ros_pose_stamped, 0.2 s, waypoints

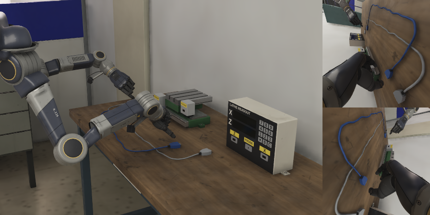R 603 -214 69, 65 -9 -75, 13 99 0, 31, tips 15 15 125, 15 79 125, 6 43 74, -10 40 66, -22 39 59. L 660 276 67, 64 -6 -77, 10 100 0, 31, tips 15 -15 124, 15 -79 125, 6 -44 74, -10 -40 66, -21 -39 60. Base. Camera -126 -1544 702, 44 84 -33, 89 -46 -1
right_pose: {position: {x: 0.6026, y: -0.2139, z: 0.0685}, orientation: {x: 0.062, y: 0.934, z: -0.025, w: 0.350}}
right_gripper: {position: 0.0311}
right_thumb: {thumb_x: 0.0152, thumb_y: 0.0150, thumb_z: 0.1246}
right_index: {index_x: 0.0150, index_y: 0.0786, index_z: 0.1253}
right_middle: {middle_x: 0.0060, middle_y: 0.0434, middle_z: 0.0745}
right_ring: {ring_x: -0.0099, ring_y: 0.0400, ring_z: 0.0657}
right_little: {little_x: -0.0216, little_y: 0.0394, little_z: 0.0592}
left_pose: {position: {x: 0.6596, y: 0.2759, z: 0.0671}, orientation: {x: 0.044, y: 0.939, z: -0.018, w: 0.340}}
left_gripper: {position: 0.0314}
left_thumb: {thumb_x: 0.0147, thumb_y: -0.0147, thumb_z: 0.1243}
left_index: {index_x: 0.0152, index_y: -0.0787, index_z: 0.1251}
left_middle: {middle_x: 0.0060, middle_y: -0.0435, middle_z: 0.0744}
left_ring: {ring_x: -0.0101, ring_y: -0.0401, ring_z: 0.0659}
left_little: {little_x: -0.0213, little_y: -0.0391, little_z: 0.0599}
base: {forward: 0.0000, left: 0.0000, turn_left: 0.000}

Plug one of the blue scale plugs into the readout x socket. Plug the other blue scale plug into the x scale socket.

right_pose: {position: {x: 0.6051, y: -0.2137, z: 0.0659}, orientation: {x: 0.062, y: 0.934, z: -0.025, w: 0.350}}
right_gripper: {position: 0.0310}
right_thumb: {thumb_x: 0.0152, thumb_y: 0.0149, thumb_z: 0.1246}
right_index: {index_x: 0.0153, index_y: 0.0782, index_z: 0.1255}
right_middle: {middle_x: 0.0060, middle_y: 0.0441, middle_z: 0.0742}
right_ring: {ring_x: -0.0100, ring_y: 0.0400, ring_z: 0.0666}
right_little: {little_x: -0.0214, little_y: 0.0395, little_z: 0.0592}
left_pose: {position: {x: 0.6621, y: 0.2762, z: 0.0643}, orientation: {x: 0.044, y: 0.939, z: -0.018, w: 0.340}}
left_gripper: {position: 0.0311}
left_thumb: {thumb_x: 0.0145, thumb_y: -0.0150, thumb_z: 0.1247}
left_index: {index_x: 0.0150, index_y: -0.0782, index_z: 0.1251}
left_middle: {middle_x: 0.0060, middle_y: -0.0433, middle_z: 0.0748}
left_ring: {ring_x: -0.0094, ring_y: -0.0402, ring_z: 0.0659}
left_little: {little_x: -0.0211, little_y: -0.0391, little_z: 0.0600}
base: {forward: -0.0002, left: 0.0000, turn_left: 0.000}
